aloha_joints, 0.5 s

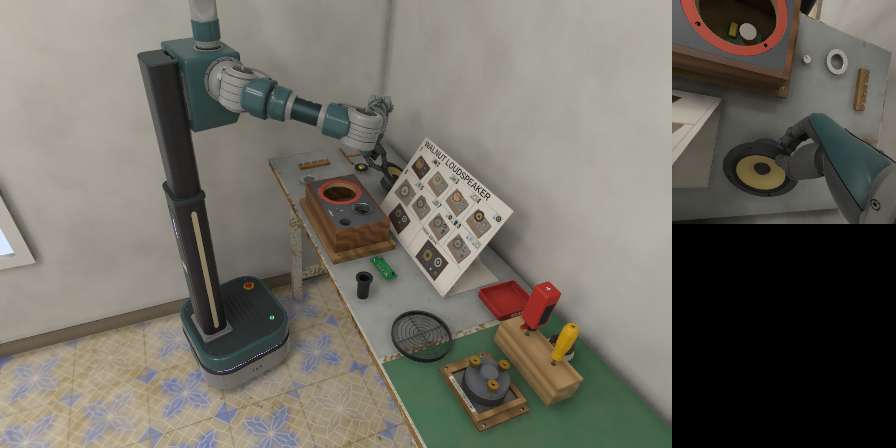R joints 74 50 -89 93 78 -79 -96, 546 -246 100, 47 -39 -79, -61 51 -61, 0, tips 15 43 123, 23 54 125, 6 56 126, -10 42 56, -22 42 51. Torso joints 770. Base. Camera -392 -1242 898, 47 63 -62, 82 -57 3
[1.292, 0.869, -1.555, 1.621, 1.365, -1.382, -1.669, 0.00, 0.015, 0.043, 0.123, 0.023, 0.054, 0.125, 0.006, 0.056, 0.126, -0.010, 0.042, 0.056, -0.022, 0.042, 0.051, 0.770, 0.000, 0.000, 0.000]

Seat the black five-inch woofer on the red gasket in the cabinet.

[1.308, 0.822, -1.498, 1.371, 1.551, -1.461, -1.902, 0.00, 0.022, 0.084, 0.096, 0.018, 0.031, 0.113, 0.004, 0.029, 0.108, -0.010, 0.043, 0.056, -0.021, 0.042, 0.051, 0.770, 0.000, 0.000, 0.000]
